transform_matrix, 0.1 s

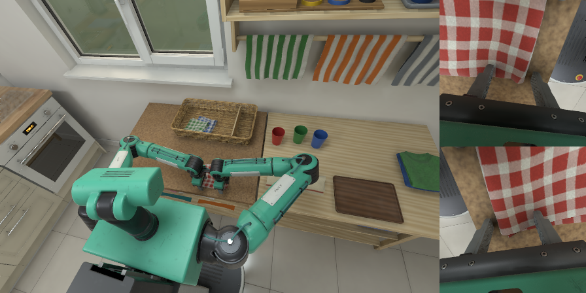R 409 -104 14, 3 1 -100, 100 1 3, 65. L 404 9 13, 4 0 -100, -100 -1 -4, 60. Base. Camera -30 -320 1038, 55 23 -80, 25 -96 -11
right matrix: -0.015 0.999 0.034 0.409 1.000 0.014 0.005 -0.104 0.005 0.035 -0.999 0.014; gripper: 0.065
left matrix: 0.015 -0.999 0.035 0.404 -1.000 -0.015 -0.005 0.009 0.005 -0.035 -0.999 0.013; gripper: 0.060
base: 0.000 0.000 0.000

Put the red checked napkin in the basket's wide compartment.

right matrix: -0.014 0.999 0.031 0.411 1.000 0.014 0.006 -0.105 0.005 0.031 -1.000 0.013; gripper: 0.060
left matrix: 0.015 -0.999 0.036 0.406 -1.000 -0.015 -0.005 0.009 0.006 -0.036 -0.999 0.012; gripper: 0.054
